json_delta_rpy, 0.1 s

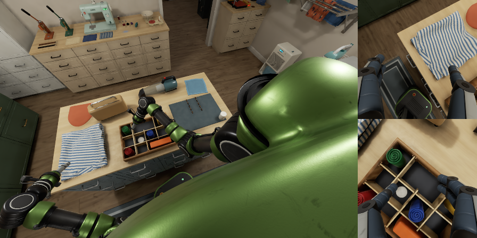R 602 -31 142, 36 19 -91, 51 -86 2, 83, tips 0 -51 145, 12 49 147, -12 50 147. L 466 434 245, 40 31 -86, 63 -77 1, 126, tips 0 75 145, 12 -74 147, -12 -74 147. Base. Head -34 60. Camera 91 -38 933, 41 -28 -87, -56 -83 0

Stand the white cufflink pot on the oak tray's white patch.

{"right": {"position": {"x": -10.7, "y": -24.0, "z": 0.2}, "rotation": {"roll": 0.1, "pitch": 0.0, "yaw": -2.9}}}
